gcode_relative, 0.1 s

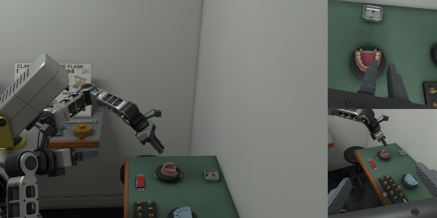R 296 -68 366, 35 85 -39, 90 -20 38, 110. L 487 341 157, 63 1 -78, 2 -100 0, 17. Camera 647 -926 975, -11 89 -44, 99 14 4

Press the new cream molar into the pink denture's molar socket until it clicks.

T2 G91 G1 X-0.7 Y0.3 Z0.9
